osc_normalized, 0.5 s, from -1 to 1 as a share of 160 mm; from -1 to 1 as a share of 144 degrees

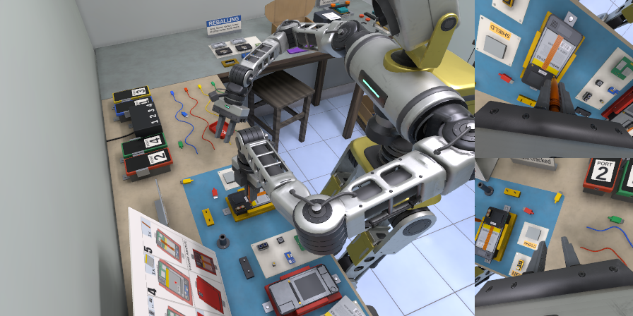R 435 -243 913, 39 32 -86, 63 -78 0, 30. L 394 -5 889, 0 0 -100, -43 90 0, 14. Base. Camera 523 553 1615, -12 -69 -71, -98 20 -3

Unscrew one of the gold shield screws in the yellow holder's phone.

[0.000, 0.000, 0.000, 0.000, 0.000, 0.000, 0.46, 0.000, 0.000, 0.000, 0.000, -0.001, 0.416, 1.00, 0.000, 0.000, 0.000]
